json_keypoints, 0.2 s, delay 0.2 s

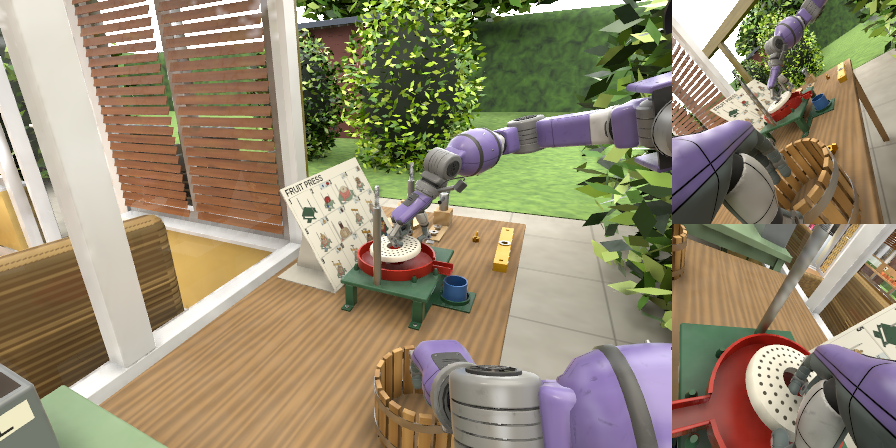R 573 -184 111, -6 -3 -100, 86 51 -7, 24, tips 17 20 106, 17 73 107, 6 45 63, -10 42 56. L 502 325 127, 9 -30 -95, -25 92 -31, 38, tips 15 -20 125, 21 -73 125, 4 -74 125, -13 -74 121. Base. Camera 533 717 529, 23 -90 -37, -97 -24 -4
{"right": {"points": [580.8, -179.7, 230.7, 554.4, -194.9, 112.5, 592.2, -172.6, 109.4], "thumb": [16.6, 20.0, 106.5], "index": [17.3, 73.3, 107.3], "middle": [6.1, 44.7, 63.1], "ring": [-9.8, 42.3, 56.1]}, "left": {"points": [492.0, 361.4, 240.9, 495.0, 352.2, 117.8, 509.7, 298.6, 136.0], "thumb": [14.6, -20.0, 124.7], "index": [21.4, -73.4, 125.1], "middle": [4.2, -73.5, 125.2], "ring": [-12.5, -73.7, 121.3]}, "base": [0.0, 0.0, 0.000]}

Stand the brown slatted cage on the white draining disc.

{"right": {"points": [581.7, -180.5, 213.5, 561.2, -192.1, 95.0, 585.8, -177.6, 92.8], "thumb": [17.2, 29.5, 104.1], "index": [18.5, 64.1, 104.1], "middle": [6.1, 44.8, 63.1], "ring": [-9.8, 41.5, 56.5]}, "left": {"points": [492.1, 360.6, 201.3, 494.6, 352.1, 78.1, 509.3, 298.6, 95.9], "thumb": [15.1, -19.9, 123.8], "index": [21.4, -73.5, 125.1], "middle": [4.8, -73.3, 125.3], "ring": [-12.5, -73.8, 121.3]}, "base": [0.3, 0.1, 0.000]}
